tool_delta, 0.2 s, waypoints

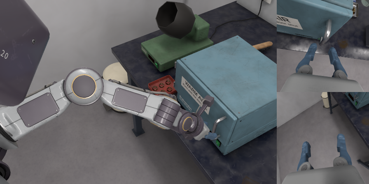R 52 550 92, -26 69 67, 96 8 28, 72. L 179 718 460, 60 75 28, 42 0 -91, 32. Base. Camera 916, -4 75 66, 100 6 0

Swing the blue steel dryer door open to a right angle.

R500500500500500500500 L500500536500501501500 B500500500
